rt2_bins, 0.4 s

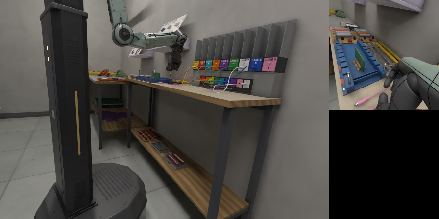R 537 11 942, -15 34 -93, 92 40 0, 6, tips 22 38 129, 24 75 130, 8 52 89, -13 48 80. Base. Camera -312 -827 934, 69 69 -23, 72 -69 7

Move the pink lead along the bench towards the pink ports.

0 126 130 103 125 126 186 241 128 128 128 128 128 128 128 128 128 128 128 128 128 128 128
